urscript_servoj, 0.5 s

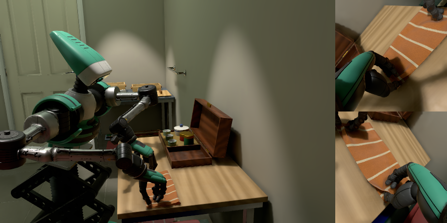R joints 102 95 -94 111 109 -51 -36, 478 -363 20, 0 0 -100, 71 70 0, 17, tips 15 32 124, 25 64 126, 6 63 125, -10 40 64, -22 39 57. L joints 110 -3 -100 105 56 -90 109, 412 -158 19, 1 0 -100, -100 4 -1, 16, tips 15 -31 124, 25 -62 126, 6 -63 125, -10 -41 62, -22 -40 56. Torso joints 136. Base. Camera 642 -1217 547, -12 96 -24, 99 11 -3
servoj([1.7791, 1.6501, -1.6364, 1.9459, 1.8957, -0.8867, -0.6351]) # right
rq_move(211) # right
set_thumb([0.015, 0.032, 0.124]) # right
set_index([0.025, 0.064, 0.126]) # right
set_middle([0.006, 0.063, 0.125]) # right
set_ring([-0.010, 0.040, 0.064]) # right
set_little([-0.022, 0.039, 0.057]) # right
servoj([1.9280, -0.0522, -1.7526, 1.8399, 0.9739, -1.5717, 1.9091]) # left
rq_move(213) # left
set_thumb([0.015, -0.031, 0.124]) # left
set_index([0.025, -0.062, 0.126]) # left
set_middle([0.006, -0.063, 0.125]) # left
set_ring([-0.010, -0.041, 0.062]) # left
set_little([-0.022, -0.040, 0.056]) # left
set_torso([0.136])
set_base([0.000, 0.000, 0.0000])

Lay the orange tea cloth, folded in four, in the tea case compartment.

servoj([1.7794, 1.6814, -1.6363, 1.9630, 1.9045, -0.8913, -0.6521]) # right
rq_move(200) # right
set_thumb([0.015, 0.029, 0.125]) # right
set_index([0.024, 0.064, 0.125]) # right
set_middle([0.006, 0.064, 0.126]) # right
set_ring([-0.010, 0.040, 0.066]) # right
set_little([-0.021, 0.040, 0.058]) # right
servoj([1.8888, -0.0613, -1.7256, 1.8622, 0.9461, -1.6248, 1.9182]) # left
rq_move(202) # left
set_thumb([0.015, -0.029, 0.125]) # left
set_index([0.023, -0.064, 0.125]) # left
set_middle([0.006, -0.065, 0.125]) # left
set_ring([-0.010, -0.041, 0.066]) # left
set_little([-0.021, -0.039, 0.059]) # left
